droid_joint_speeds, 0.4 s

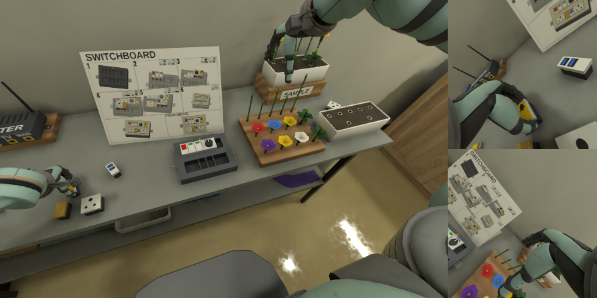R joints 84 88 -51 119 -128 95 -155, 487 -277 326, 0 0 -100, 100 0 0, 81, tips 13 -10 103, 18 89 104, 3 90 105. L joints 82 76 -105 115 49 -63 121, 492 313 31, 0 1 -100, -96 -28 0, 41, tips 13 -12 104, 18 -65 105, 4 -66 105. Torso joints 237. Base. Camera 137 -25 553, 56 -21 -80, -30 -95 4

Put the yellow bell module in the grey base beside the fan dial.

[0.00, 0.00, 0.00, 0.00, 0.00, 0.00, 0.00, 0.00, 0.000, 0.000, 0.000, 0.000, 0.000, 0.000, 0.000, 0.000, 0.000, 0.03, 0.03, 0.01, 0.03, 0.05, -0.02, -0.02, 0.69, 0.000, -0.014, -0.005, -0.002, 0.013, -0.005, 0.000, 0.009, -0.003, 0.000, 0.000, 0.000, 0.000]
